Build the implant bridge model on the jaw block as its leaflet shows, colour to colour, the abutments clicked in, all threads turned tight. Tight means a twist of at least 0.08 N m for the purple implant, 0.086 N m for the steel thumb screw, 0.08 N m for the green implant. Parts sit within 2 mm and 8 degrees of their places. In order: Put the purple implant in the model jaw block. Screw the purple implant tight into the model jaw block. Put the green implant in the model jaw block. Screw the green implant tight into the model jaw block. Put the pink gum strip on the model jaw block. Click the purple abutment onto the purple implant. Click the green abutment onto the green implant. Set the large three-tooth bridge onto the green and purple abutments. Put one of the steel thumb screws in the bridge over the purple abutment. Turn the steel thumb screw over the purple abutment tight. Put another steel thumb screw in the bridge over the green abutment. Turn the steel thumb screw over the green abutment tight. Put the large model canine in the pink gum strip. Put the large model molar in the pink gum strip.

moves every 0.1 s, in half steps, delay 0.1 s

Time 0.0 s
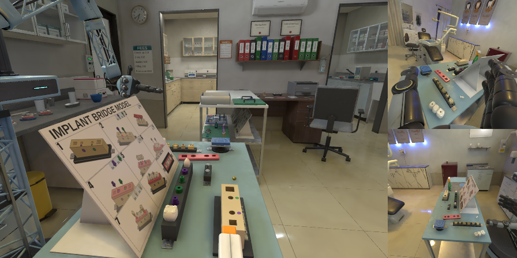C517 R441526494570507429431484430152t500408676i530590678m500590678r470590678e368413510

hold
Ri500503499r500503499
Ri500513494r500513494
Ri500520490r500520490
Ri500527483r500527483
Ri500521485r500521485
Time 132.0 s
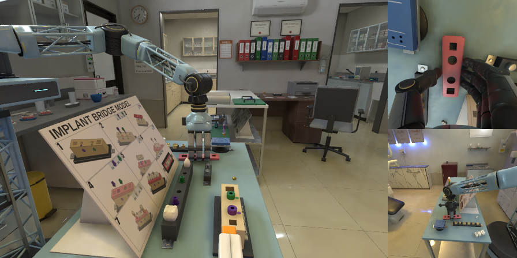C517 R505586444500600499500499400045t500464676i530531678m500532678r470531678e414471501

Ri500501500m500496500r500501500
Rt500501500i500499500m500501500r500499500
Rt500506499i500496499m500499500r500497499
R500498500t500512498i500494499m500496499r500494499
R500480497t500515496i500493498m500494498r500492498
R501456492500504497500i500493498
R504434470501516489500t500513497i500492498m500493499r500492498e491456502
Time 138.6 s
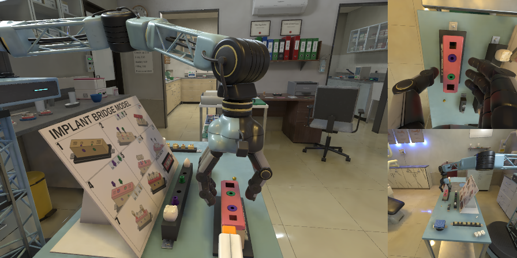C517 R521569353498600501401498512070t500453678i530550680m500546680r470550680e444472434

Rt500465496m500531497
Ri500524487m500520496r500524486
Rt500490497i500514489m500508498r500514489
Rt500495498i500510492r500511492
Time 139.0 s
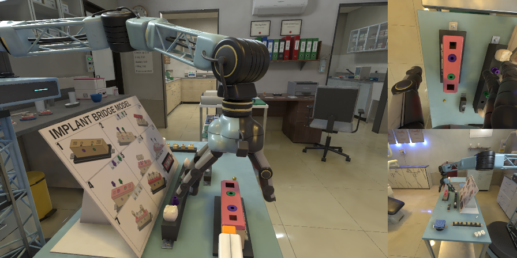C517 R521569353498600501401498512151t500413678i530614665m500587679r470614665e444472434

Rt500498499i500507494m500500499
R497498500t500503499m500496500
R497496500500498500500t500506500m500493500
R497494500500496500500t500509500m500491500
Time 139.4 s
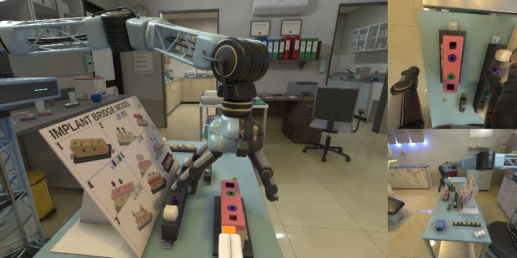C517 R521568353498600501401498512152t500410676i530624657m500588678r470625657e444472434

R496494501500494500500t500510500m500490500
R496492501500492500500t500509499m500490499
R494490502500490500500t500507499m500490499
R491492502500486500500t500506500m500490500
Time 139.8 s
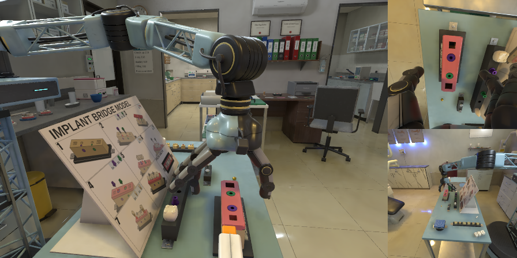C517 R520567354498600501400498507131t500421676i530625657m500575678r470625657e444471435

R486494502500480500500t500506500m500490500
R483494502500474500500t500507500m500489501
R481492503500468500500t500508499m500489500e498488513
R480492504500464500500t500508500m500489500e496488517
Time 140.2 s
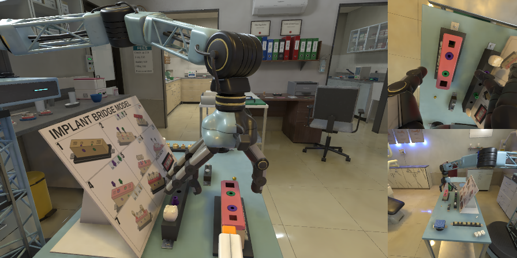C517 R517566354498600501400498493111t500429676i530625657m500562678r470625657e444468437

R478494505500462500500t500508500m500489500e496488517
R475496505500458500500t500509500m500489496
R475498505500456500500t500509500m500488491
R475498505500454500500t500509500m500489487
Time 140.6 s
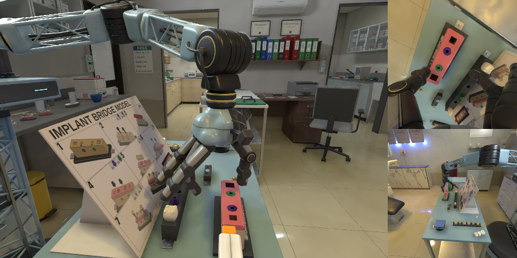C517 R513564355499600500407499464087t500438676i530625657m500548677r470625657e442465441

R474500504498452501500t500509500m500490487e495484515
R473500502498450501500t500509499m500491491e495486515
R475502505500448500500t500510494m500491495e493482514
R474502504500448500500t500511489m500490498e493480511
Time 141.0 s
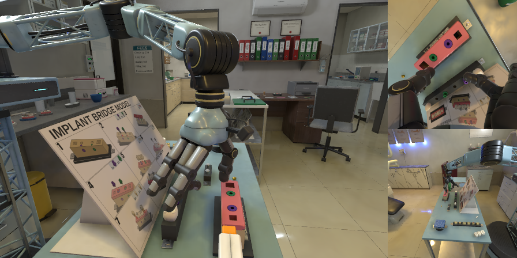C517 R507564356499600499426499433062t500448676i530625657m500533662r470625657e441460444

R473502505500446500500t500511485m500495499e493480511
R473502505500444500500t500510487m500495500e493482511
R471504503500442500500t500509492m500495500
R470506505501442502500t500507497
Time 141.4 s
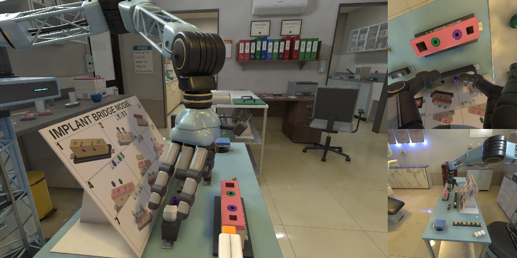C517 R502565357500600499459499409039t500463661i530625657m500525660r470625657e439456446

R470508505501440502500t500506500m500498500
R468508506500438500500t500505501e492478507
R468512506500438500500t500507500e492482509
R470516508500440500500t500505500e494482502
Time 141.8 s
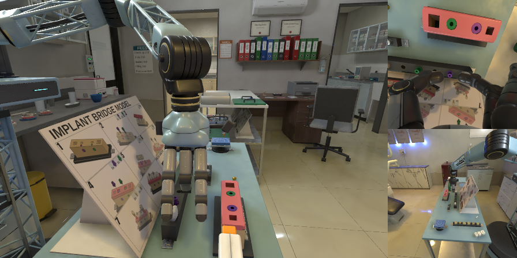C517 R495567358500600500504500400027t500471658i530625657m500521660r470625657e438450447

R471520503500444500500t500500499m500499500e496484495
R477522501498456501500t500501499i500497502m500495498r500497502
R486522502500470503500t500501500i500501500m500500501r500499500
R493514501500484500500t500502500i500501500m500498500
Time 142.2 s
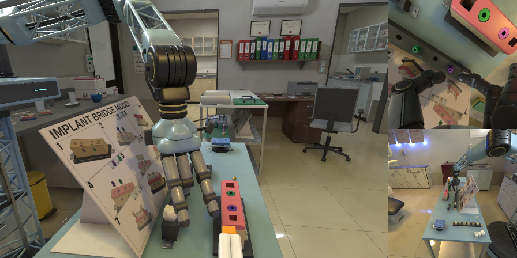C517 R489571359500600500543500410022t500474657i530624658m500520659r470624658e437447447

R497506500m500502501r500502498
R498500501500500500500r500501500
Rt500501500
Ri500502498r500500501
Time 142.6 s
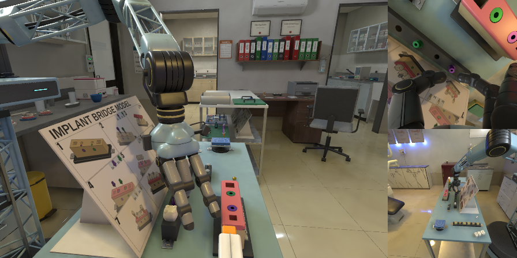C517 R488573359500600500550500413021t500476657i530623658m500520660r470625657e437447446

R502510499
R503524500
R503534500r500501499
R500532500e507524499
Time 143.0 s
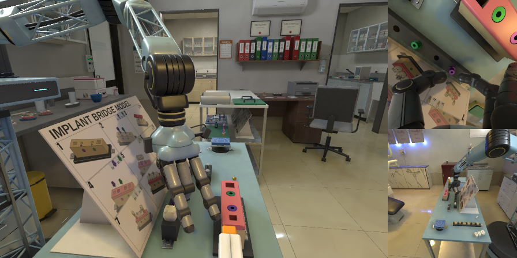C517 R489575359500600500549500413021t500476658i530623659m500520660r470623659e438448446

R497522500
Ri500501499
Ri500501500
hold
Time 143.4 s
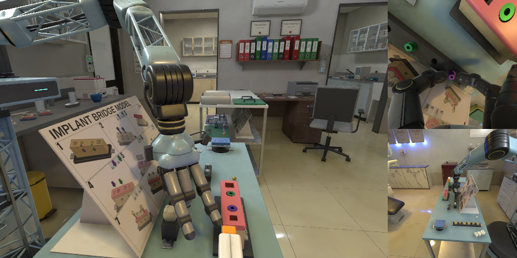C517 R489579359502600498550497413021t500476658i530628654m500520660r470623659e438451447

Ri500495504m500499500
Rt500504500i500496504m500496500
R500500500t500505500m500495500
Rm500495500
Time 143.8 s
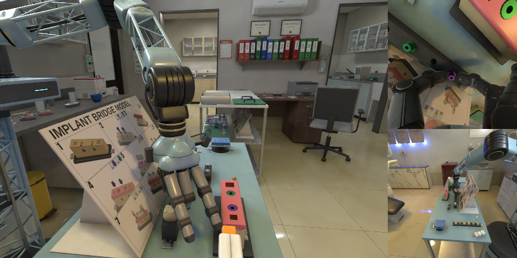C517 R489580359500600499549499413019t500477658i530626656m500519660r470623659e438451446

Rt500504500m500495500
Rt500503500m500495500
Rt500500499i500499501m500497498r500501498
Rt500502498i500494505m500493496r500498502
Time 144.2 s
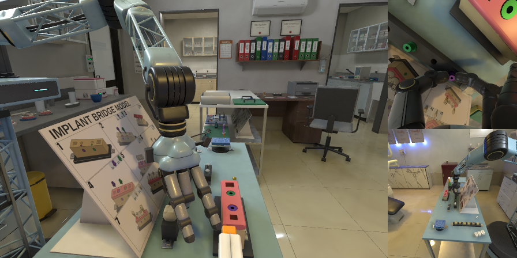C517 R489580359500600500549500413010t500481658i530625657m500515661r470623659e439451445

Ri500493506m500494496r500493506
Rt500504498i500493506m500494497r500492506
Ri500492506r500492506
Ri500492506r500494505
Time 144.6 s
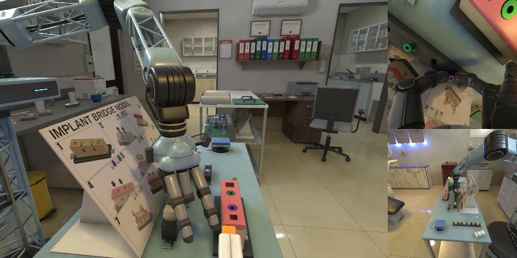C517 R489580359500600500549500413009t500481657i530618662m500513659r470616665e439451445

R502484499t500504499i500492506r500493505
R503462497500498500500i500492505r500495503
R522446489500492500500i500493504r500498501
R551440477500482500500e502490477
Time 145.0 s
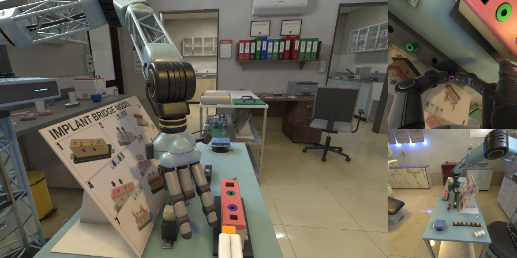C517 R489577359500600500550500413008t500482657i530609670m500513659r470606671e438449445

R579446466500476500500i500494503m500493497e512508458
R595460461500472500500t500504498i500494503e519522439
R597476456500472500500t500505498i500494503m500492496e521534429
R593492457500474500500t500506497i500495502m500490495e521544426
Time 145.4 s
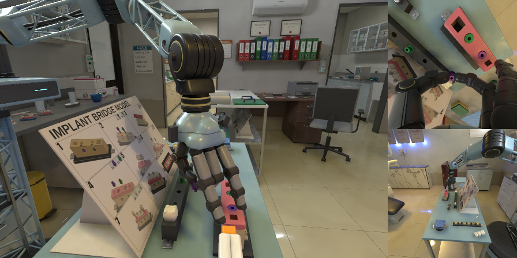C517 R504565353500600500563500423008t500482657i530601674m500513660r470603673e440450437

R573508469500482500500t500507497i500496502m500489494
R548520480500488497500t500507496i500497501m500487493
R523518490t500508496m500486492
R509508498
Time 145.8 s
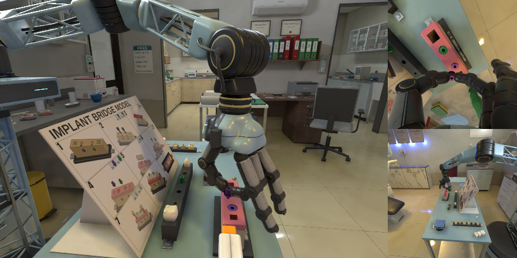C517 R520566346499600500574501433007t500482657i530596676m500513660r470603673e444459424

Rt500506497i500499500m500489494r500504497
Rt500503499m500493497
Rm500494497
R500502500
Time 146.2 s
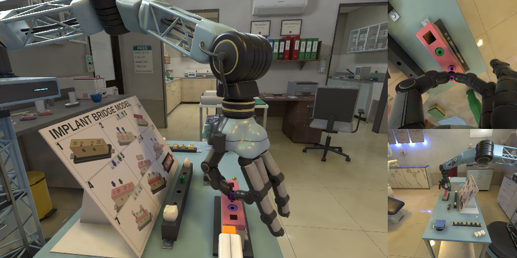C517 R521567346500600500574500433007t500482657i530594676m500513660r470602674e444459423

R503506500
R503510500i500501500
R500512500
R500510500
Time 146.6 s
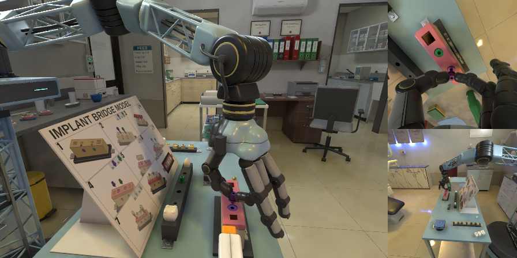C517 R521569346500600500574500433008t500482657i530594676m500513660r470601674e444460422

R500510500
R500510500
R500510500
R500510500
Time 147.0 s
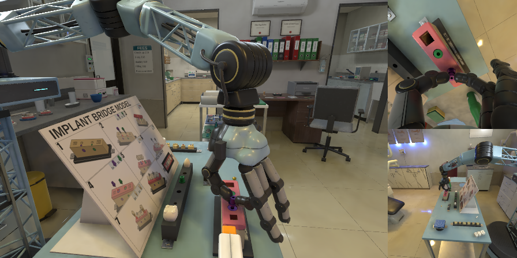C517 R521571346500600500574500433008t500482657i530595676m500513660r470601674e444461422

R500510500
R500510500
R500510500
R500510500
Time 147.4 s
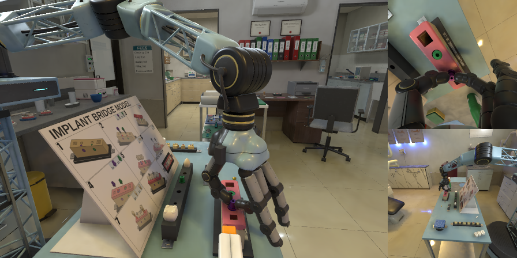C517 R521573346500600500574500433008t500482657i530595676m500513660r470601674e444463422

R500514500t500504498m500493496r500507496
R500516500t500505498m500491496e503518503
R500520500t500506498m500490496e503520503
R500518500t500507498m500489495e502510499
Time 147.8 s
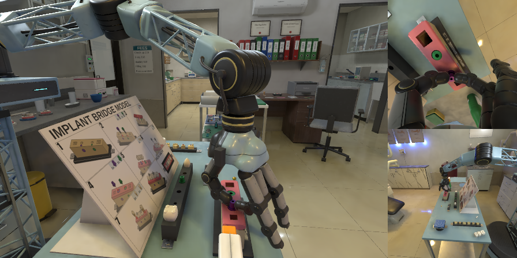C517 R521574346500600500574500433008t500482656i530595676m500513658r470605673e444464422

R502500499t500508497m500487494e498498501
hold
hold
hold
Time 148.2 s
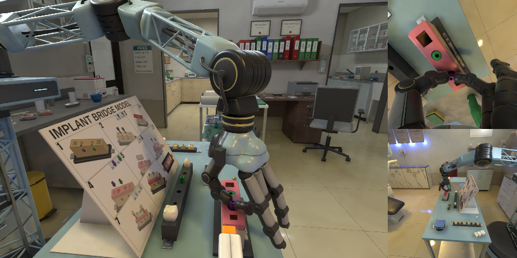C517 R521574346500600500574500433007t500482656i530595676m500512658r470607671e444464422

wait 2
R499500498
R499498498
R500498500
Rt500506498i500499500m500491496r500501499
Rt500504499m500495498
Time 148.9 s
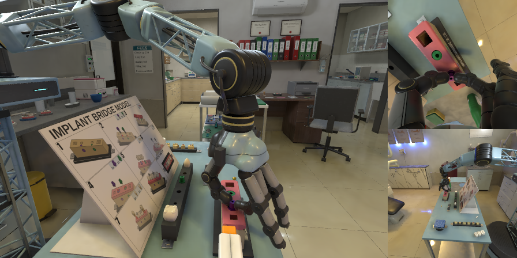C517 R521574346500600500574500433007t500482657i530595676m500512659r470607671e444464422

hold
Rt500503499m500496498r500503498
Rt500501499m500498499r500503498
R500502500t500500499m500499500r500502499
Rt500499500m500500499
Rm500501500
Rt500499500
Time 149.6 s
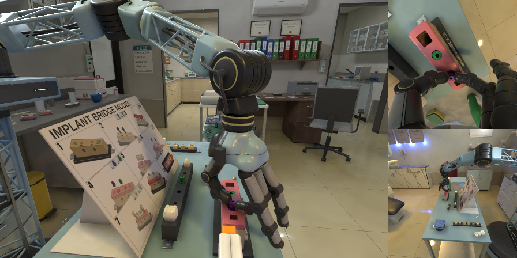C517 R521574346500600500574500433010t500480657i530594676m500513660r470604673e444464422

Rt500497500i500502499m500503500r500502499
Rt500494500i500512494m500508500r500508495
Ri500520489m500509500
Rt500498500i500517490m500505500r500513490
R499496498t500501500i500514491m500501500r500509493
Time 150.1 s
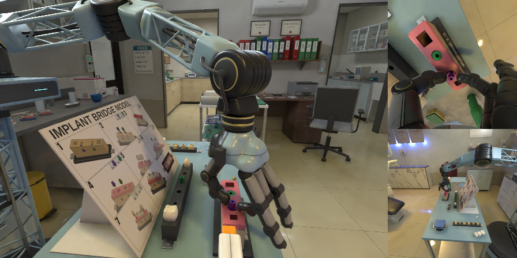C517 R521574346500600500574500433022t500476657i530605671m500520660r470609670e444464422

R499480498t500502501i500510493r500507494
R495462507499498498500i500509493r500506495
R479458528498488494500i500506495r500513489
R462466551495474488500i500504496
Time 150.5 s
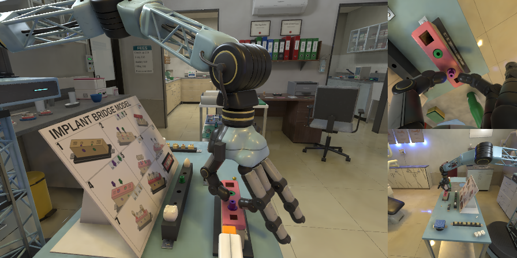C517 R521570346501600500575499433022t500476658i530620661m500522660r470613667e444461423

R446480570493462485500e467420594
R439488579491456487500r500505496e459418593
R432498587492448494500e457424579
R428504591493440501500i500501500r500501499e458434565
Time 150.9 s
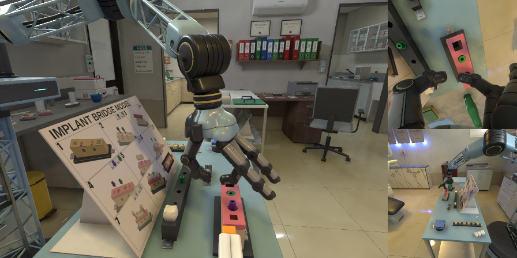C517 R511565359512599497588488455022t500477658i530624657m500522660r470624658e437443441

R431514591498442513500e467460554
R438522587501448523500e481488543
R454530566501462523500e493508532
R470534542503476516500e503518519
